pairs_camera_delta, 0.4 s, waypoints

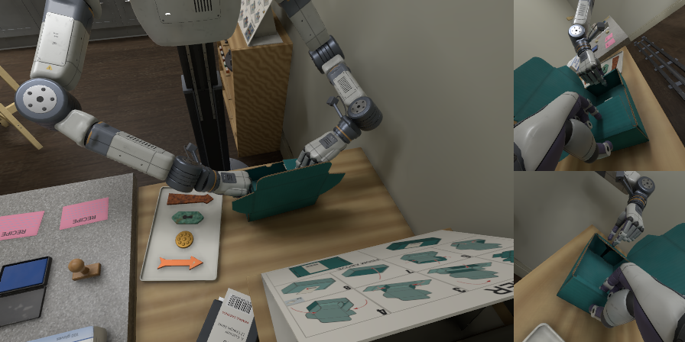R -41 69 819, 20 54 81, 95 -31 -2, 1, tips 15 32 124, 16 54 126, 6 43 69, -10 40 66, -21 39 60. L 153 -9 824, -20 65 73, 86 -25 45, 26, tips 15 -19 125, 15 -76 125, 6 -43 74, -10 -40 66, -21 -39 60. Base. Camera 747, 2 -59 -81

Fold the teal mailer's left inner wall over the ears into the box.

R: position x=-3 y=+7 z=+8 rotation rx=+0.6 ry=-0.7 rz=+0.5 grip=-1 thumb thumb_x=+3 thumb_y=+24 thumb_z=-8 index index_x=+4 index_y=-20 index_z=-10 middle middle_x=+0 middle_y=+2 middle_z=-3 ring ring_x=+0 ring_y=+0 ring_z=-5 little little_x=+1 little_y=+1 little_z=-4 | L: position x=+3 y=+23 z=+21 rotation rx=+0.3 ry=+5.8 rz=+8.1 grip=+1 thumb thumb_x=+0 thumb_y=+0 thumb_z=+0 index index_x=+0 index_y=-2 index_z=+0 middle middle_x=+0 middle_y=+0 middle_z=+0 ring ring_x=+0 ring_y=+0 ring_z=+0 little little_x=+0 little_y=+0 little_z=+0 | base forward=+0 left=+0 turn_left=+0.0
